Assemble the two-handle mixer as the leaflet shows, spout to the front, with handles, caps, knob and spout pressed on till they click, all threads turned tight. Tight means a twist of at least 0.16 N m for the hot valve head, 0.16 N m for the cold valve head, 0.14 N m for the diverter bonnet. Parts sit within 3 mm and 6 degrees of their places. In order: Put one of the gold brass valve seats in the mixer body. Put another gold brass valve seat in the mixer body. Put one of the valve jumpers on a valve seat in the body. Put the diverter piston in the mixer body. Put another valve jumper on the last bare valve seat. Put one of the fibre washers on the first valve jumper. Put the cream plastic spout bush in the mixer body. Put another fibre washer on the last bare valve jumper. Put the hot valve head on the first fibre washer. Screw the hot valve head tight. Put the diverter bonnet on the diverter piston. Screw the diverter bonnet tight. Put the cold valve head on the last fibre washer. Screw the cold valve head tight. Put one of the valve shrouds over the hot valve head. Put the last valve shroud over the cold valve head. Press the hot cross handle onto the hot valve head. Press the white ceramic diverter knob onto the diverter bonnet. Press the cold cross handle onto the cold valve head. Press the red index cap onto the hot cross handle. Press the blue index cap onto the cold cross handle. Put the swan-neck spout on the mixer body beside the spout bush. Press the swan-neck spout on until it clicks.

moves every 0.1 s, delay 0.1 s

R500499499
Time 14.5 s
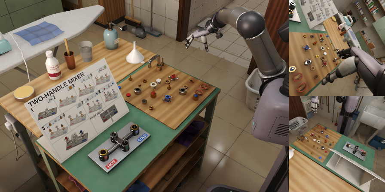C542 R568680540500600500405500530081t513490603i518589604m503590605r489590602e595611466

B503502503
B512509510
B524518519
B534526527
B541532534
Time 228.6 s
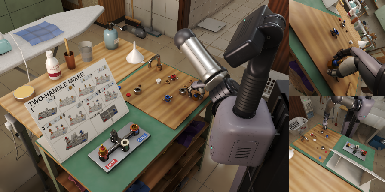C542 R571742521500600500410500544038t513514605i520564605m506565605r492534555e546644499

Rt500506500i500495500m500494500
Rt500506500i500495500m500494500
Rt500506500i500495500m500494500
Rt500501500i500495500m500499500
Rt500505498i500498499m499497498
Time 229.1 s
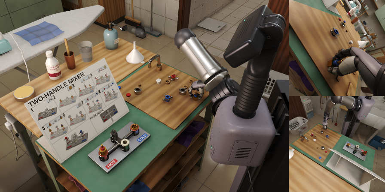C542 R571742521500600500410500544025t513520605i520558606m506558606r492534555e546644499

Rt501511497i499497499m499495498r500500498
Rt501517495i499495498m499493497
Ri499494499r500500497
Ri499493498m500492497
Rr500500498
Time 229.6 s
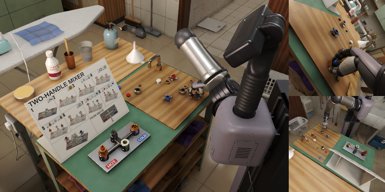C542 R571742521500600500410500544023t513522604i520558605m505557605r492534553e546644499

Rr500500498
hold
Rr500500498
hold
Rr500500498
R500497499
R498485497
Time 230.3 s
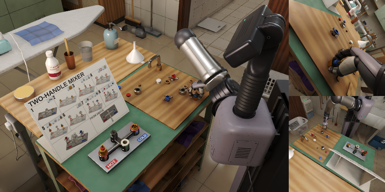C542 R571742521500600500410500544023t513522604i519558605m505557605r492534549e546644499

R495471495500499500500r500501499
R487464489500492500500
R478463483500484500500
R470468477500478499500
R465474473500475500500r500501499
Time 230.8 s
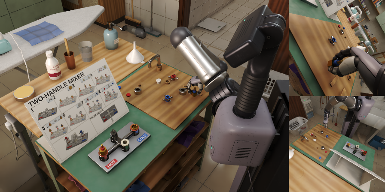C542 R567731517500600501406500535023t513522604i519558605m505557605r492535548e541639493

R463479471500474500500
R462483469499474500500
R461485469499474500500
R460487468500473500500
R460489468500473500500e482492458
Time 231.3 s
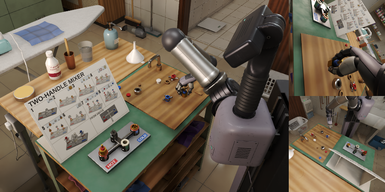C542 R553724507500600500400500505023t513522604i519558605m505557605r492536547e532632478

R460490468500473500500e484494458
R460492468500474500500e486496458
R459493468500474500500e490496459
R459493468500474501500e491497459
R459494468499473501500t500514496r499501500
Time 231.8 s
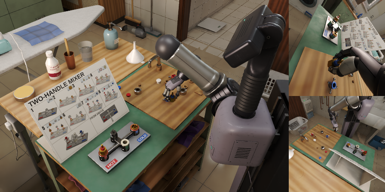C542 R535721494501600501406501465023t513522604i519558605m505557605r492536547e525629460

R459495468499473500500
R459495467500473500500
R459496467500474500500
R460497467500474500500
R460498468500474500500e506493481
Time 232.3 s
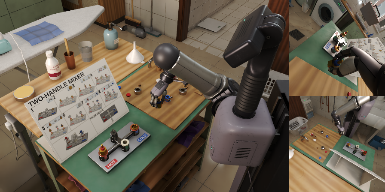C542 R519719482501600501425501434023t512522604i519557605m505557605r491537547e523628445

R459498468500474501500e510488491
R459498468500474501500e512485499
R460498468500473501500e510487504
R461499469500473501500e506492506
R464500472500474501500e500500503
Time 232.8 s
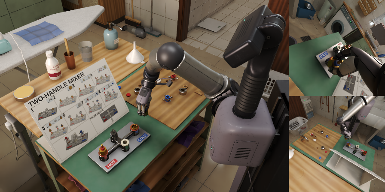C542 R504719471500600500450501413023t512522604i519557605m505557605r491537547e526625441

R470501477500477501500e498503504
R478502482500481500500e498503507
R487502488500488500500e499501508
hold
hold
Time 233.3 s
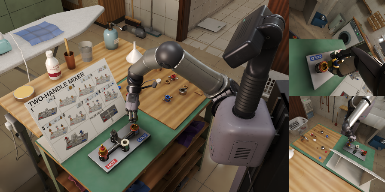C542 R493720462500600500479500402023t512522604i519557605m505557605r491537547e526625443

R500499499500499501500
hold
hold
hold
hold
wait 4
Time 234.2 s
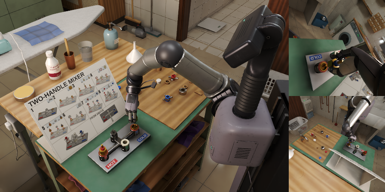C542 R492720462499600500481500402023t512522604i519557605m505557605r491537547e526625444

R502500498
R502502498
R502504498
R502506499500500499500
R502507499
R501507499
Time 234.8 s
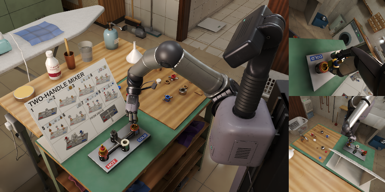C542 R493721462500600500481500402023t512522604i519557605m505557605r491537547e525625444

R501507499
R501506499
R501505499
R500504499
hold
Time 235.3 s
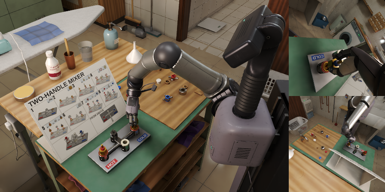C542 R493724462500600500481500402023t512522604i519557605m505557605r491537547e524627445

R500502499
R501501499
R501501499
R501501499
R501502499
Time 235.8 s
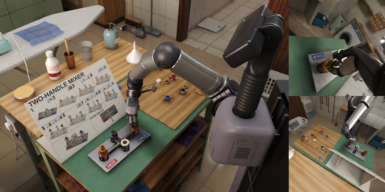C542 R493726462500600500481500402023t512522604i519557605m505557605r491537547e524627445

R500503499
R500504499
R500505499
R500506499e496505499
R500506499
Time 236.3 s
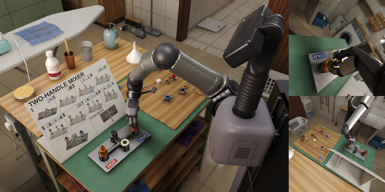C542 R493727462500600500481500402023t512522604i519557605m505557605r491537547e523628446

R500505499
R501504499
R501503499
R501502499
hold
